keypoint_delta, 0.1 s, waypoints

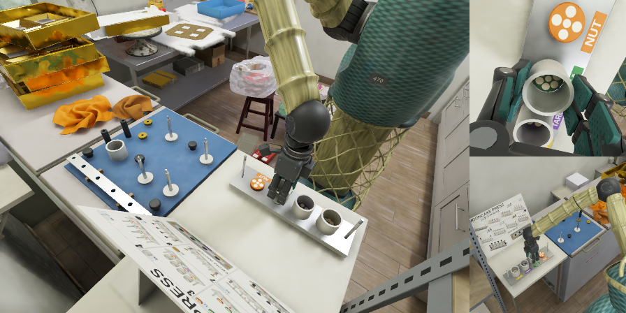R 164 498 367, 0 100 1, 58 -1 82, 52. Camera 567, 5 72 69, 100 -7 0

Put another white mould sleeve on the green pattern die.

R500501501507500506495500492
